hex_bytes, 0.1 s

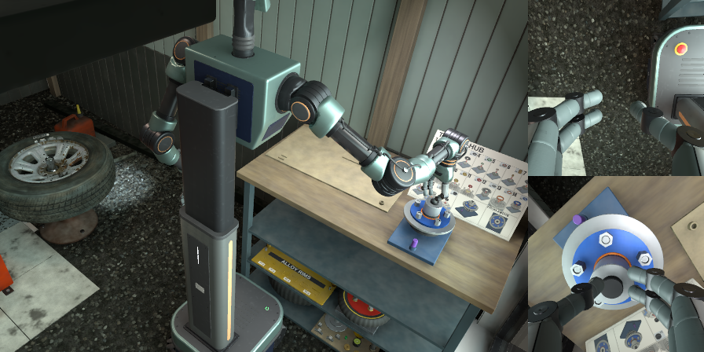R 664 984 1183, -1 100 0, -31 0 95, 25, tips 0 -21 145, 12 20 147, -12 21 147. L -262 1368 1478, -11 99 6, 73 12 -67, 30, tips 0 24 145, 12 -23 147, -12 -23 147. Base. Camera 2028, 4 62 79, 100 -6 0

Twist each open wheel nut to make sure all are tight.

7F87C97FB7FE80198DCCF800800800800800800800800800800800800800800800C3B800800800800800800800800800800800800
